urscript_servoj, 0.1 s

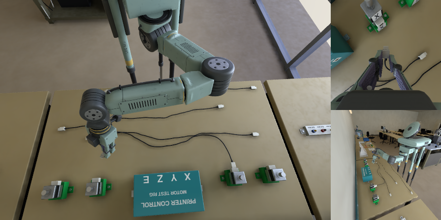R joints -21 105 82 116 -90 -80 -47, 617 -324 95, 26 -22 -94, -77 -63 -7, 16. Torso joints 618. Base. Camera 791 -156 711, -39 15 -91, 32 95 1
servoj([-0.3643, 1.8240, 1.4262, 2.0328, -1.5724, -1.3960, -0.8128])
rq_move(222)
set_torso([0.618])
set_base([0.000, 0.000, 0.0000])

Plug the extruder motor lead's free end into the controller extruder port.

servoj([-0.4400, 1.8236, 1.4185, 2.0476, -1.6005, -1.4190, -0.9091])
rq_move(255)
set_torso([0.617])
